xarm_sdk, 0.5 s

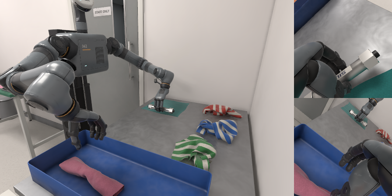R 520 -444 954, 0 0 -100, -2 100 0, 50, tips 17 14 124, 27 80 125, 6 80 125, -16 80 121. L 511 166 844, 0 12 -99, 0 99 12, 17, tips 17 -33 122, 25 -66 124, 6 -67 124, -14 -68 121. Base. Camera 920 -754 1260, -45 83 -32, 88 48 0
right.set_servo_cartesian([520.1, -444.0, 954.5, 179.8, -0.1, -179.0])
right.set_gripper_position(441)
right.move_thumb(16.6, 13.6, 123.5)
right.move_index(26.6, 80.0, 124.7)
right.move_middle(5.6, 79.9, 124.6)
right.move_ring(-15.6, 80.3, 120.9)
left.set_servo_cartesian([510.6, 166.2, 844.3, 173.4, 0.0, 180.0])
left.set_gripper_position(151)
left.move_thumb(17.3, -32.8, 121.9)
left.move_index(25.3, -66.2, 124.2)
left.move_middle(5.6, -66.5, 124.3)
left.move_ring(-14.4, -67.7, 121.0)
base.move(0.0, 0.0, 0.0)

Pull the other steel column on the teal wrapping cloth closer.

right.set_servo_cartesian([519.8, -443.9, 954.6, 179.8, -0.1, -179.0])
right.move_thumb(16.7, 13.3, 123.6)
right.move_index(26.5, 79.8, 124.7)
right.move_middle(5.6, 80.0, 124.6)
right.move_ring(-15.8, 80.6, 120.8)
left.set_servo_cartesian([503.7, 213.4, 848.9, 168.7, 0.1, 180.0])
left.set_gripper_position(21)
left.move_thumb(22.3, -61.8, 108.9)
left.move_index(23.4, -48.5, 118.4)
left.move_middle(5.6, -56.6, 120.8)
left.move_ring(-14.5, -64.1, 120.1)
